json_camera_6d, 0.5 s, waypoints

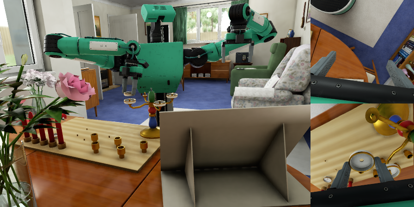R -129 -58 1063, -10 99 6, 79 12 -60, 52. L 384 -206 1024, 4 96 26, 99 -2 -11, 110. Base. Camera 427, -5 -96 -26
{"right": {"position": [-0.129, -0.058, 1.063], "rotation": [0.599, 0.012, 0.801, 0.794, 0.121, -0.596], "gripper": 0.052}, "left": {"position": [0.384, -0.206, 1.024], "rotation": [0.101, -0.264, 0.959, 0.994, -0.016, -0.109], "gripper": 0.110}, "base": [0.000, 0.000, 0.000]}

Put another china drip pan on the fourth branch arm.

{"right": {"position": [-0.072, -0.080, 1.080], "rotation": [0.628, 0.017, 0.778, 0.771, 0.122, -0.625], "gripper": 0.040}, "left": {"position": [0.384, -0.206, 1.024], "rotation": [0.101, -0.264, 0.959, 0.994, -0.015, -0.109], "gripper": 0.110}, "base": [0.000, 0.000, 0.000]}
